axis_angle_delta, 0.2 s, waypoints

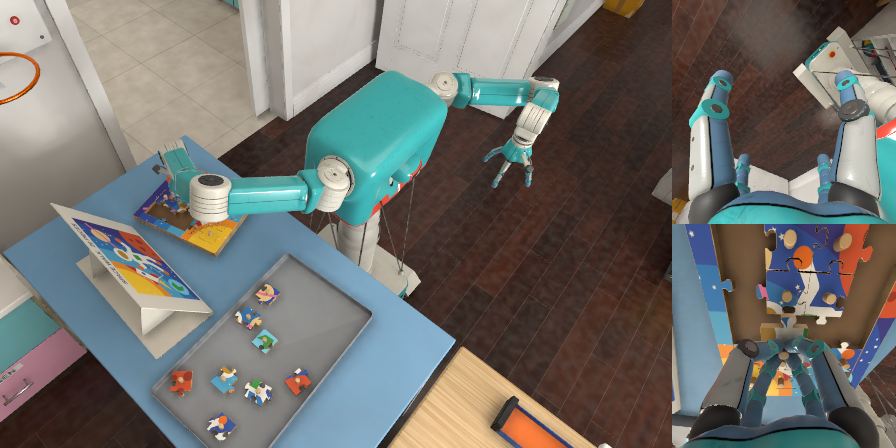R -346 -468 80, -1 1 -100, 46 89 0, 7, tips 0 -10 123, 10 0 123, 0 11 123, -11 0 123. L 368 205 212, 0 0 -100, 0 -100 0, 126, tips 0 73 123, 73 0 123, 0 -73 123, -73 0 123. Base. Camera 557 -904 1277, -34 46 -82, 76 65 5

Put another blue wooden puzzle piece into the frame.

right position: -0.2 0.0 -0.4; rotation: -0.72 0.55 -0.42 0.6; gripper: 0.0; thumb: 0.0 0.7 -0.3; index: -1.2 0.0 -0.7; middle: 0.0 -1.1 -0.6; ring: 1.2 0.0 -0.6
left position: 0.0 0.0 0.0
base: 0.0 0.0 0.0
